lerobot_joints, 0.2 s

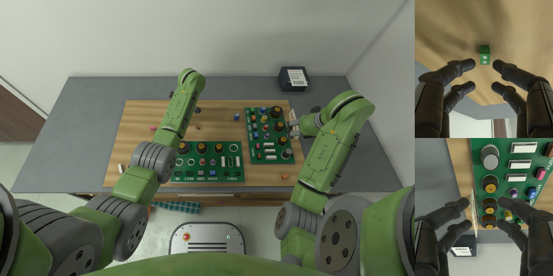R joints 25 -23 61 89 137 138 16, 468 -340 145, 34 0 -94, -1 100 0, 37, tips 18 -27 146, 18 26 146, -18 26 147, -18 -26 147. L joints -16 18 41 37 11 -113 29, 626 155 51, 16 41 -90, -92 38 1, 22, tips 18 19 147, 18 -19 147, -18 -20 146, -18 19 146. Torso joints 711. Base. Head 0 60. Camera 100 -1 741, 50 0 -87, 0 -100 0
{"right_j1.pos": 25.4, "right_j2.pos": -23.4, "right_j3.pos": 60.8, "right_j4.pos": 88.7, "right_j5.pos": 136.7, "right_j6.pos": 137.7, "right_j7.pos": 16.0, "right_grip.pos": 29, "right_thumb_x.pos": 18.5, "right_thumb_y.pos": -26.8, "right_thumb_z.pos": 146.5, "right_index_x.pos": 18.4, "right_index_y.pos": 26.4, "right_index_z.pos": 146.4, "right_middle_x.pos": -18.4, "right_middle_y.pos": 26.3, "right_middle_z.pos": 146.9, "right_ring_x.pos": -18.4, "right_ring_y.pos": -26.4, "right_ring_z.pos": 146.5, "left_j1.pos": -15.9, "left_j2.pos": 18.3, "left_j3.pos": 40.8, "left_j4.pos": 36.8, "left_j5.pos": 11.4, "left_j6.pos": -113.3, "left_j7.pos": 28.5, "left_grip.pos": 17, "left_thumb_x.pos": 17.9, "left_thumb_y.pos": 18.8, "left_thumb_z.pos": 146.5, "left_index_x.pos": 18.4, "left_index_y.pos": -19.2, "left_index_z.pos": 146.6, "left_middle_x.pos": -18.4, "left_middle_y.pos": -20.1, "left_middle_z.pos": 146.3, "left_ring_x.pos": -18.4, "left_ring_y.pos": 19.5, "left_ring_z.pos": 146.2, "t1.pos": 710.9, "forward.pos": 0.0, "left.pos": 0.0, "turn_left.pos": 0.0, "pan.pos": 0.1, "tilt.pos": 60.1}

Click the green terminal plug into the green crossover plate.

{"right_j1.pos": 25.4, "right_j2.pos": -23.4, "right_j3.pos": 60.8, "right_j4.pos": 88.8, "right_j5.pos": 136.7, "right_j6.pos": 137.7, "right_j7.pos": 16.0, "right_grip.pos": 29, "right_thumb_x.pos": 18.4, "right_thumb_y.pos": -26.8, "right_thumb_z.pos": 146.5, "right_index_x.pos": 18.4, "right_index_y.pos": 26.0, "right_index_z.pos": 146.4, "right_middle_x.pos": -18.4, "right_middle_y.pos": 26.1, "right_middle_z.pos": 146.9, "right_ring_x.pos": -18.4, "right_ring_y.pos": -26.0, "right_ring_z.pos": 146.7, "left_j1.pos": -16.0, "left_j2.pos": 19.0, "left_j3.pos": 39.6, "left_j4.pos": 35.9, "left_j5.pos": 10.8, "left_j6.pos": -112.2, "left_j7.pos": 29.5, "left_grip.pos": 11, "left_thumb_x.pos": 17.9, "left_thumb_y.pos": 13.8, "left_thumb_z.pos": 146.5, "left_index_x.pos": 18.4, "left_index_y.pos": -14.2, "left_index_z.pos": 146.6, "left_middle_x.pos": -18.4, "left_middle_y.pos": -16.1, "left_middle_z.pos": 146.3, "left_ring_x.pos": -18.4, "left_ring_y.pos": 15.5, "left_ring_z.pos": 146.2, "t1.pos": 710.9, "forward.pos": 0.0, "left.pos": 0.0, "turn_left.pos": 0.0, "pan.pos": 0.1, "tilt.pos": 60.1}
